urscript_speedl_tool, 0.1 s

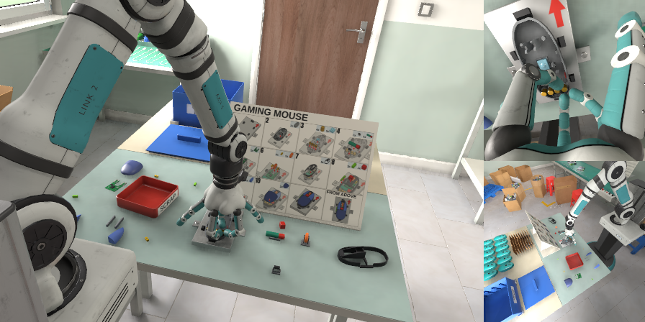R -7 632 731, 0 100 0, 15 0 -99, 16, tips 0 -16 132, 104 -34 137, 9 13 133, -10 13 132, -106 -34 135. Base. Camera 659, 3 50 87, 100 -7 0

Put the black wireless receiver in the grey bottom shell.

speedl(in_tool([-0.001, 0.002, -0.079, 0.00, 0.00, 0.00]), a=5)
rq_move(229)
set_thumb([0.000, 0.000, 0.000])
set_index([0.010, -0.005, -0.009])
set_middle([0.000, 0.000, 0.000])
set_ring([0.000, 0.000, 0.000])
set_little([-0.021, -0.005, -0.026])
set_base([0.000, 0.000, 0.00])
